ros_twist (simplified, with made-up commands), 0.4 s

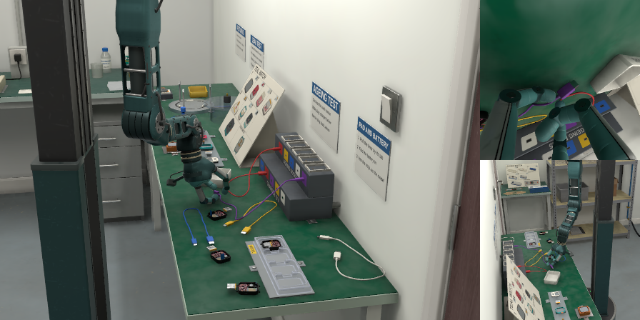R 249 261 19, 49 39 -78, 33 75 57, 21, tips 0 -17 141, -18 -11 99, -15 9 152. Base. Camera 294 -1477 775, 1 94 -35, 100 -1 1

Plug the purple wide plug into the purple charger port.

twist: {linear: {x: 0.000, y: 0.000, z: 0.000}, angular: {x: 0.00, y: 0.00, z: 0.00}}
gripper: {position: 0.008}
thumb: {thumb_x: 0.000, thumb_y: 0.025, thumb_z: 0.016}
index: {index_x: 0.000, index_y: 0.000, index_z: 0.000}
middle: {middle_x: 0.046, middle_y: -0.026, middle_z: -0.025}
cmd_vel: {linear: {x: 0.000, y: 0.000}, angular: {z: 0.000}}
